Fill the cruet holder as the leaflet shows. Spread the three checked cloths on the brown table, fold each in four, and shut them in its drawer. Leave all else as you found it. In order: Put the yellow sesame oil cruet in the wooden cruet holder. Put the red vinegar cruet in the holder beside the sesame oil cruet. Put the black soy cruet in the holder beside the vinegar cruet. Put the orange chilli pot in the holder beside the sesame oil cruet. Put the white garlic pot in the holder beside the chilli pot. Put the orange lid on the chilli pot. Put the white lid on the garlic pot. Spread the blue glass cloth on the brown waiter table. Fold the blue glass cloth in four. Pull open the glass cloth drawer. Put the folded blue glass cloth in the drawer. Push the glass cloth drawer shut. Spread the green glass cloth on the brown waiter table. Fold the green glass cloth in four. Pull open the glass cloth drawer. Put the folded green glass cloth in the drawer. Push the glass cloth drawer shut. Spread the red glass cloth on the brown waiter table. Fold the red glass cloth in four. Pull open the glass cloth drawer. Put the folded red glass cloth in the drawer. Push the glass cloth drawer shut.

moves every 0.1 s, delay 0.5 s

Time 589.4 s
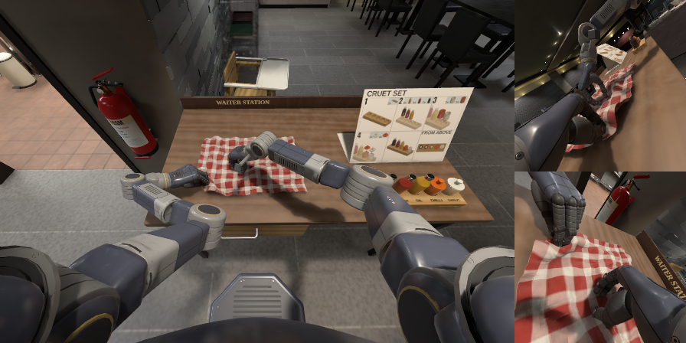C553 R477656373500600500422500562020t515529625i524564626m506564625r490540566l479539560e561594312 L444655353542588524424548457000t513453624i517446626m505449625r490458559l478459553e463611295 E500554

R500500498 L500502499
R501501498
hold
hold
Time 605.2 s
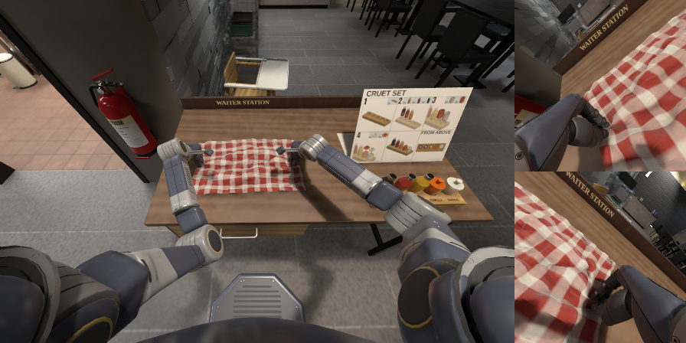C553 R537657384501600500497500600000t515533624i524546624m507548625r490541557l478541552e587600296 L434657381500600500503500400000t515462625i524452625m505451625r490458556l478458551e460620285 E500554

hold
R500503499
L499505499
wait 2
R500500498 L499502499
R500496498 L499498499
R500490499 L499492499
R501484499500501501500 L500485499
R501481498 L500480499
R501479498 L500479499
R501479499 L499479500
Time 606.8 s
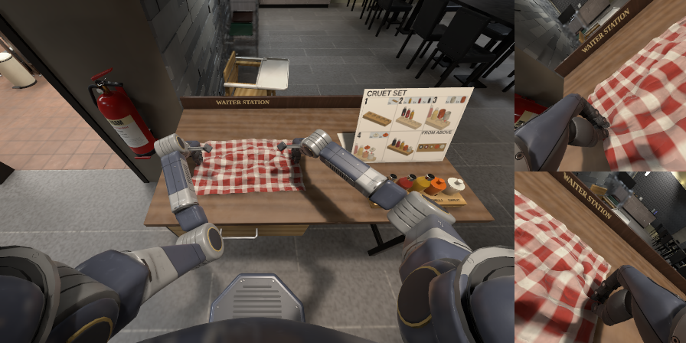C553 R537651383500600500498500600000t515533624i524546624m506547625r490543556l478542551e588599295 L434651381500600500503500400000t515461625i524451625m505451625r490458556l478458551e460619286 E500554

R501479499 L500479499
R501479499 L501479500
R502479499 L501479500
R503479499 L502479500500501500500
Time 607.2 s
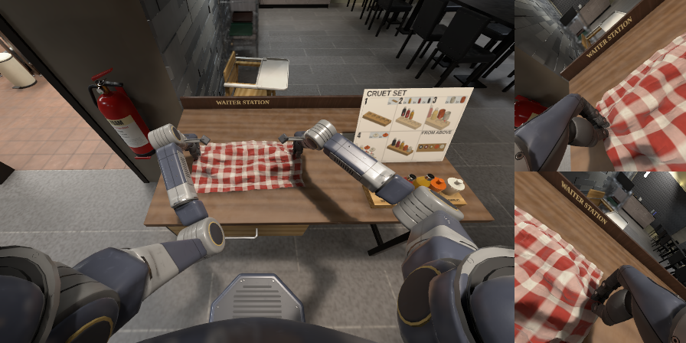C553 R538642383500600500498500600000t515533624i524546624m506547625r490543556l478542551e590595297 L434642381500600500503500400000t515461625i524451625m505451625r490458556l478458551e461617289 E500554

R503479498500501500500 L502479500
R503480498 L502479501
R503479499500501500500e503488505 L502480501
R504480499e504486505 L503480500500501499500
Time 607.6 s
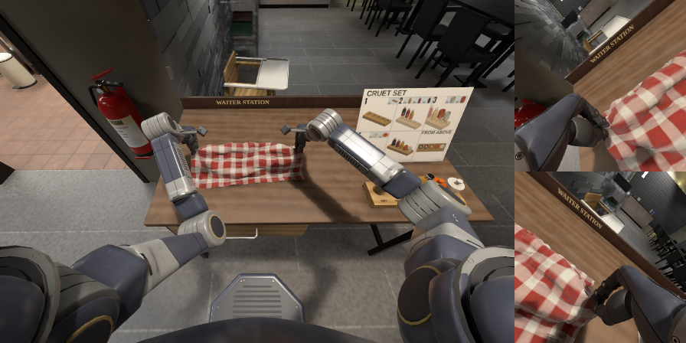C553 R538632383500600500499500600000t515533624i524546624m506547625r490543556l478542551e592591298 L434633382500600500502500400000t515461625i524451625m505451625r490458556l478458551e461614293 E500554

R505481499e503490503 L505481500
R508482499e503493501 L508483501
R511484499e505492500 L512484501
R512488499 L512487500
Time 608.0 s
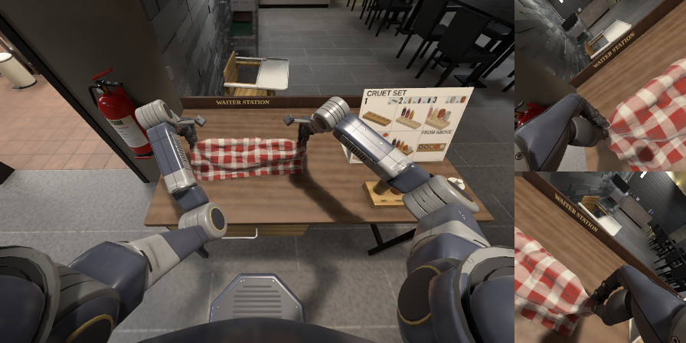C553 R540624383500600500500500600000t515533624i524546624m506547625r490543556l478542551e593588299 L435624382500600500501500400000t515461625i524451625m505451625r490458556l478458551e462611297 E500554

R512490500 L511490500
R508493499 L508494500
R505495499500501500500 L505496500
hold
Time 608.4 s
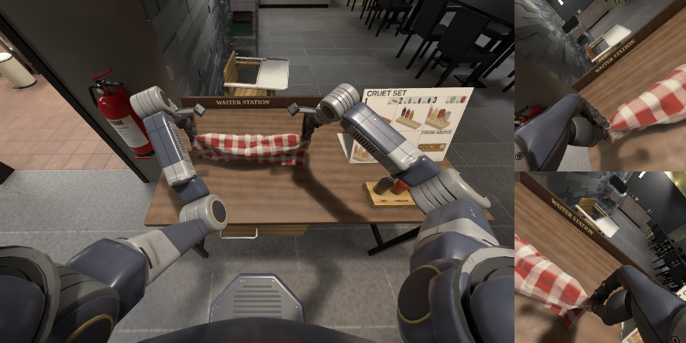C553 R543615383500600500500500600000t515533624i524546624m506547625r490543556l478542551e595583300 L437616383501600500500500400000t515461625i524451625m505451625r490458556l478458551e463607300 E500554

R500499499500500500500
hold
hold
hold
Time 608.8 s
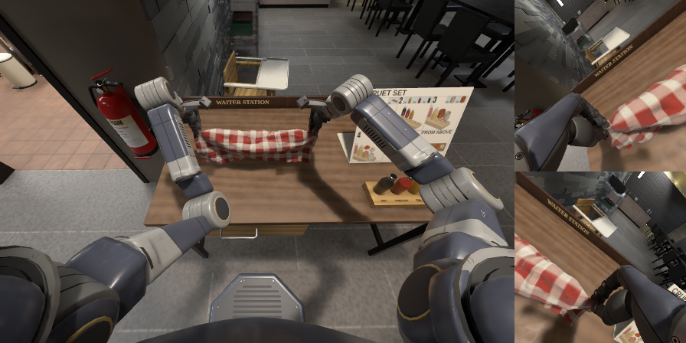C553 R547611383500600500500500600000t515533624i524546624m506547625r490543556l478542551e597581299 L442611383501600500500500400000t515461625i524451625m505451625r490458556l478458551e465605301 E500554

R499499499
R498499499 L498499498
Le503498501
hold
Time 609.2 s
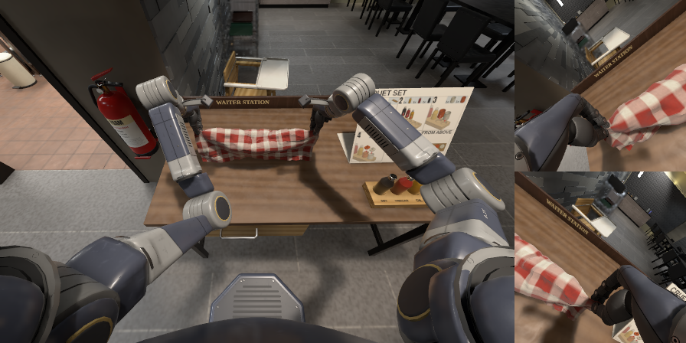C553 R548610383500600500501500600000t515533624i524546624m506547625r490543556l478542551e598581299 L443611383501600500500500400000t515461625i524451625m505451625r490458556l478458551e465605301 E500554

hold
L500500499
hold
hold
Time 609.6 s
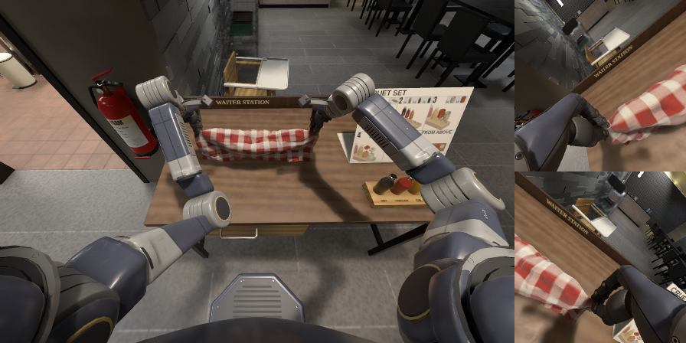C553 R548611383500600500501500600000t515533624i524546624m506547625r490543556l478542551e598581299 L443611383501600500500500400000t515461625i524452625m505451625r490458556l478458551e465605301 E500554

hold
hold
hold
hold
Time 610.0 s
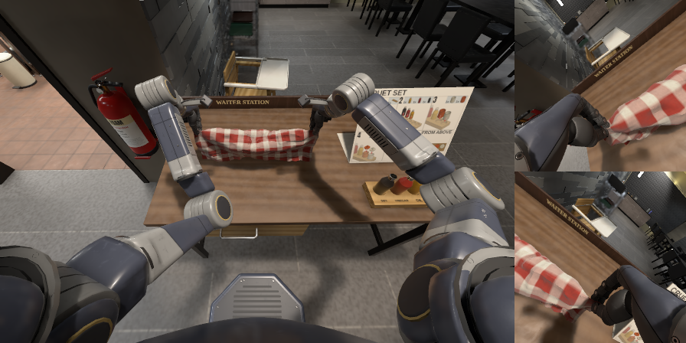C553 R548610383500600500501500600000t515533624i524546624m506547625r490543556l478542551e597581299 L442611383501600500500500400000t515461625i524452625m505451625r490458556l478458551e466604302 E500554

hold
hold
hold
hold
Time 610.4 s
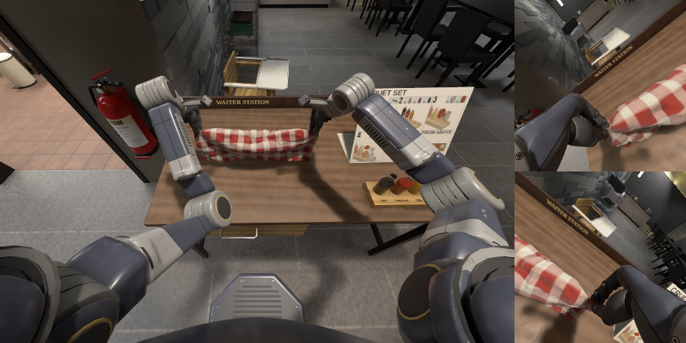C553 R548610383500600500501500600000t515533624i524546624m506547625r490543556l478542551e598581299 L443611383501600500500500400000t515461625i524452625m505451625r490458556l478458551e466605301 E500554

hold
hold
hold
hold
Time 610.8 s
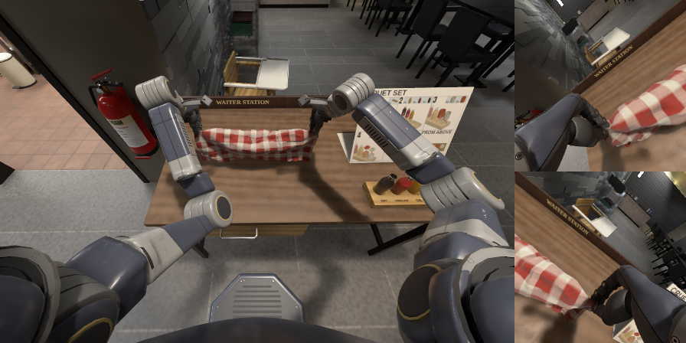C553 R548610383500600500501500600000t515533624i524546624m506547625r490543556l478542551e598581299 L443611383501600500500500400000t515461625i524452625m505451625r490458556l478458551e466605301 E500554

hold
R500502498 L499502498
R500505497 L499505497500500501500
R499509496 L500509496
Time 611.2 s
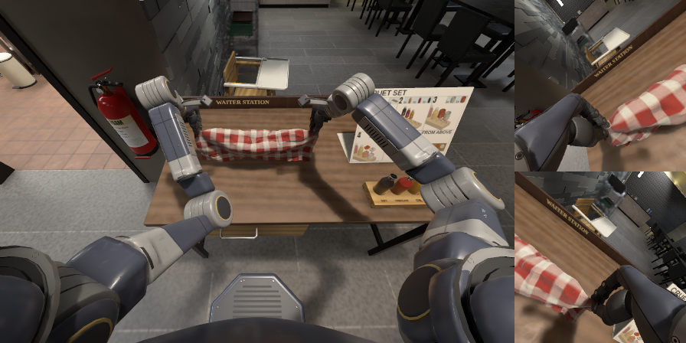C553 R548610383500600500501500600000t515533624i524546624m506547625r490543556l478542551e598581299 L443611383501600500500500400000t515461625i524452625m505451625r490458556l478458551e466605301 E500554

R499513495 L501512496
R500515494 L500515494
R500515492 L500515492
R499513489 L500513489
R499511487 L500511486500501500500
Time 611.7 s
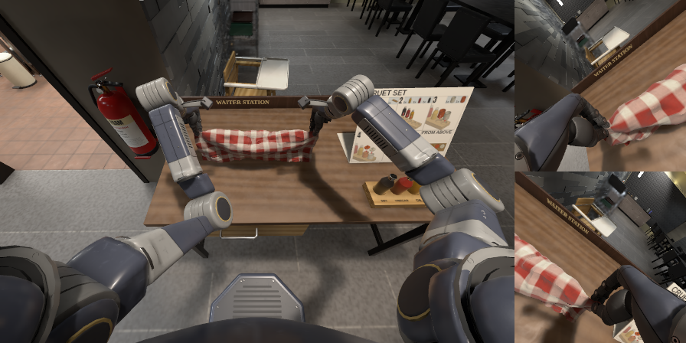C553 R548612383500600500501500600000t515533624i524546624m506547625r490543556l478542551e598582299 L442612383500600500500500400000t515461625i524452625m505451625r490458556l478458551e466605301 E500554

R500509484e505506490 L499509483
R500507482 L499508482
R500506482 L500507482
R499508482 L500508482
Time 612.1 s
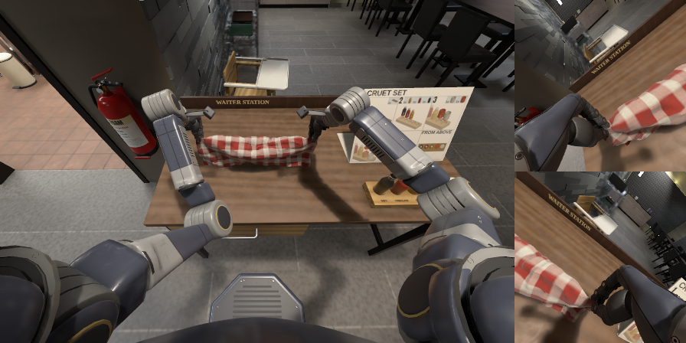C553 R548617381500600500501500600000t515533624i524546624m506547625r490543556l478542551e598586296 L443618381500600500500500400000t515461625i524452625m505451625r490458556l478458551e466609296 E500554

R499509482 L499509482
R500509483 L499509483
R500509483 L499510484
R499510484 L500511484
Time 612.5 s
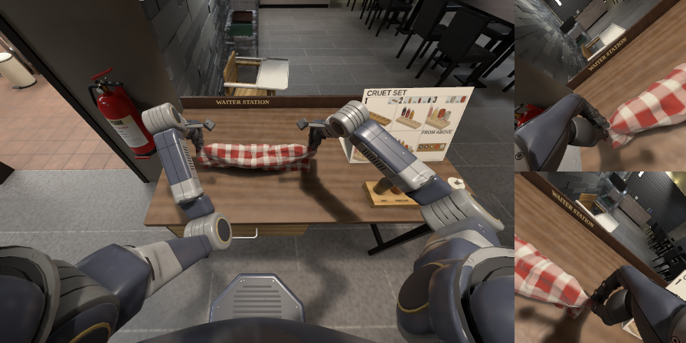C553 R548623374500600500501500600000t515533624i524546624m506547625r490543556l478542551e600590291 L443623374500600500499500400000t515461625i524452625m505451625r490458556l478458551e465614290 E500554

R499511484e502506487 L500511484
R500511484e503506487 L499511484
R500511485e501508487 L499512484
R499512485e500509486 L499512485
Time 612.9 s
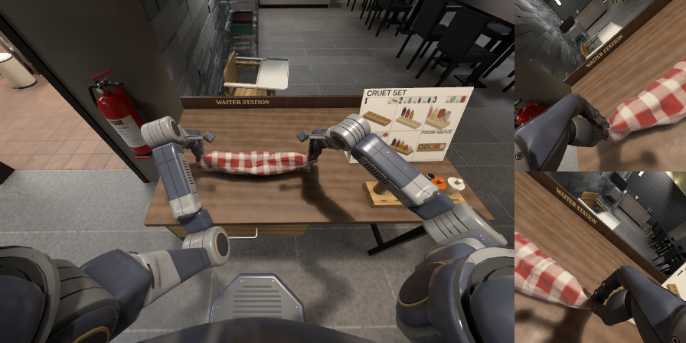C553 R548627367500600500501500600000t515533624i524546624m506547625r490543556l478542551e601594285 L443627367500600500499500400000t515461625i524452625m505451625r490458556l478458551e464619283 E500554

R499512484e500508486 L500512485
R499512484 L500512484
R500511485 L499512484
R499511485 L500512485
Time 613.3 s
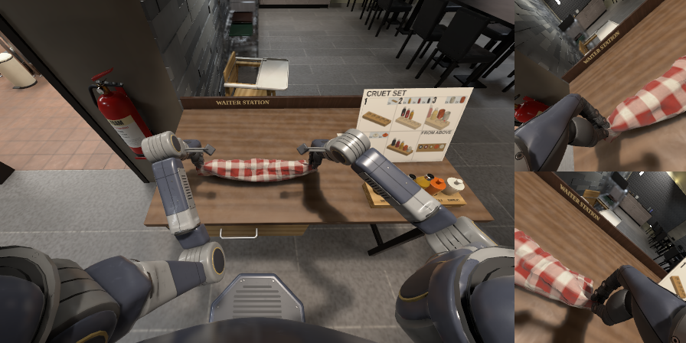C553 R548632360500600500501500600000t515533624i524546624m506547625r490543556l478542551e602598279 L443632360500600500499500400000t515461625i524452625m505451625r490458556l478458551e462624275 E500554

R500511484 L500512485
R500511484 L500511485
R500512485 L499512484
R499512485 L499512484
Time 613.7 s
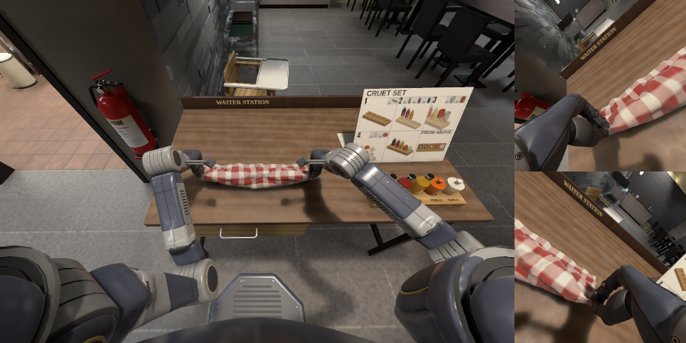C553 R548637354500600500501500600000t515533624i524546624m506547625r490543556l478542551e602602272 L443637354500600500499500400000t515461625i524452625m505451625r490458556l478458551e458627265 E500554

R499512485 L499513485
R500512485e501501485 L500513485
R500512485e502500485 L500512485
R500512485 L500512485
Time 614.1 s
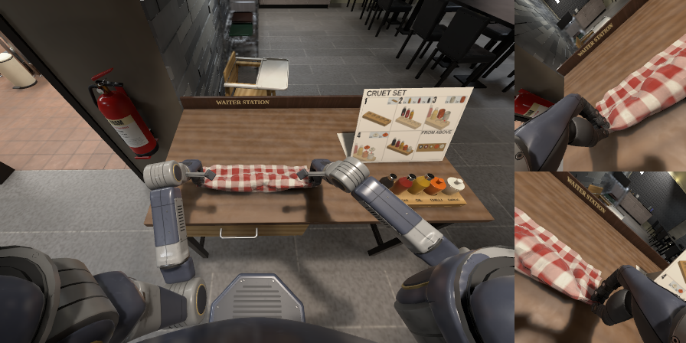C553 R548643347500600500501500600000t515533624i524546624m506547625r490543556l478542551e602605264 L443643348500600500499500400000t515461625i524452625m505451625r490458556l478458551e451630256 E500554

R499511487 L500511487
R500509489 L500509489
R500506492 L500506492
R500503495 L500504495
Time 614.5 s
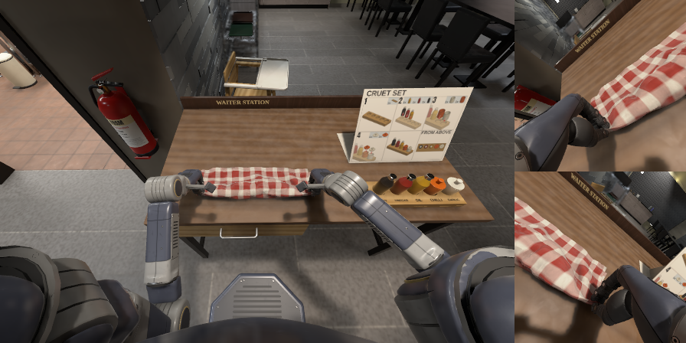C553 R548648342500600500501500600000t515533624i524546624m506547625r490543556l478542551e601607257 L443648342500600500499500400000t515461625i524452625m505451625r490458556l478458551e443630245 E500554

R500501497
hold
hold
hold
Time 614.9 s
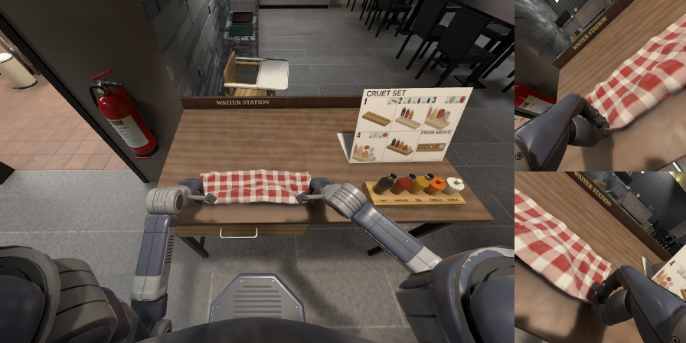C553 R548653336500600500501500600000t515533624i524546624m506547625r490543556l478542551e601608251 L443653336500600500499500400000t515461625i524452625m505451625r490458556l478458551e435629237 E500554

Rt504532487i496489495m498487492r500500501l500500501 Lt504467484i495514493m500511492l500500501
Rt502515495i500505500m500503497r500498503l501498503 Lt502487494i499499499m501497498r500502502
Rt501493500i502519502m500521500r500498505l501498506 Lt501511499i501481501m502481501r500502505l501502504
Rt501485500i503520500m500526500r500498508l501498506 Lt501520499i501479500m502479501r500502509l501503507
Rt500481501i501522500m499522501 Lt500523500i499481499m501479501l501502506
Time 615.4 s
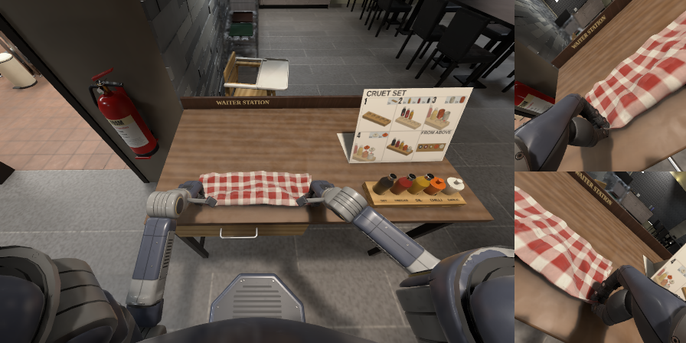C553 R548654334500600500501500600000t515533624i524546624m506547625r490543556l478542551e602608250 L443655335500600500499500400000t515461625i524451625m505451625r490458556l478458551e434628236 E500554

Rt500490500i500513499m500510500r500500504l500499503 Lt500513500i499489499m500490500
Rt500497500i501506500m500502500 Lt500504500i500496500l500500502
hold
hold
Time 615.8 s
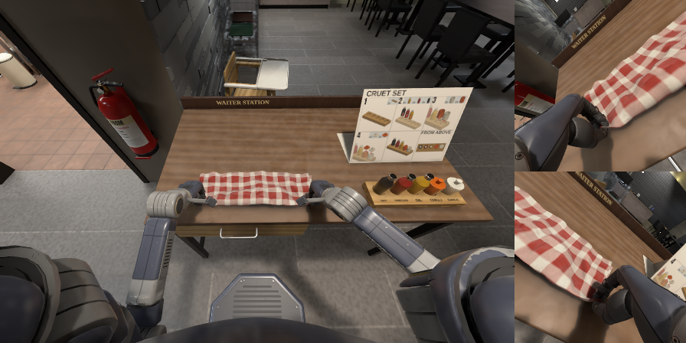C553 R548654334500600500501500600003t515537623i522554625m507555624r490541559l478540554e602608250 L443654335500600500499500400000t515460624i524445626m506444624r490459558l478459553e434628236 E500554

hold
hold
hold
hold
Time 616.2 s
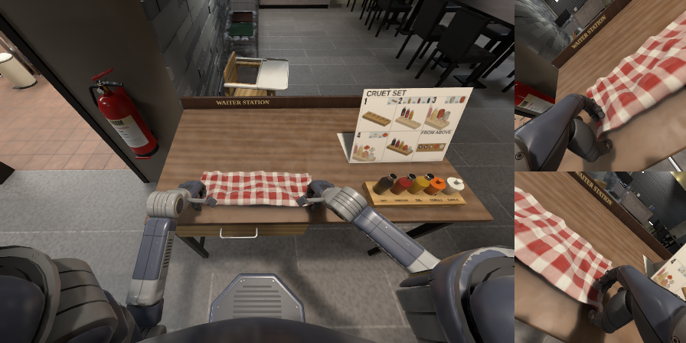C553 R548654334500600500501500600041t515519624i524575625m506575625r490540566l478539559e602608250 L443654335500600500499500400041t515481624i524426625m506425625r490460566l479461559e434628236 E500554

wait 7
R500493499 L499494498
R500485498 L498487498
R501477498 L498479498
R501472498501499499500 L498473498
R497474498501494499500 L499473501500503500500
R494480498500490500500 L501477504500507500500
R491487499500487500500 L504484509500510500500
R488491500500485500500 L506489512500513500500
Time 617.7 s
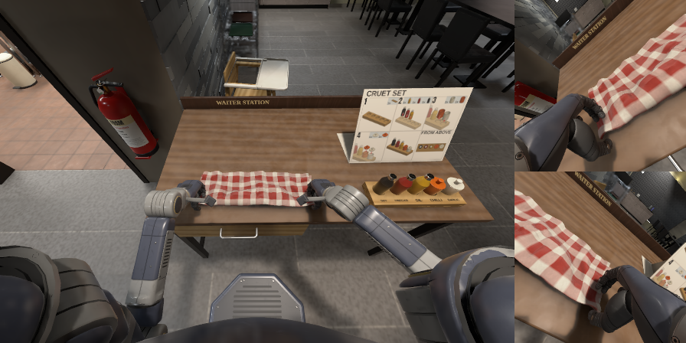C553 R548651334500600500501500600041t515519624i524575625m506575625r490540566l478539559e602607250 L442652335500600500499500400040t515481624i524426625m506425625r490460566l478461560e435628236 E500554

R488493500500485500500 L506492512499514500500
R488494500500485500500 L506492512500514500500e524497530
R488494500500484501500 L505492512500514500500e522495530
R487493500500484501500 L506492512500514500500
